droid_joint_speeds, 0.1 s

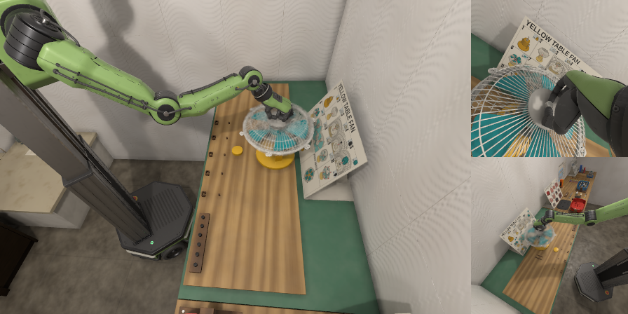R joints 39 23 60 -68 30, 654 -429 228, 0 -1 -100, 77 -64 1, 4, tips 18 33 107, 19 58 108, 6 45 63, -10 43 56. Torso joints 929. Base. Camera 190 -933 887, 28 54 -79, 84 -53 -7

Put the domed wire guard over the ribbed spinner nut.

[0.04, 0.00, -0.03, -0.06, 0.07, 1.00, 0.000, 0.000, 0.000, 0.000, 0.000, 0.000, 0.000, 0.000, 0.000, 0.000, 0.000, 0.000, 0.000, 0.000, 0.000, 0.00]
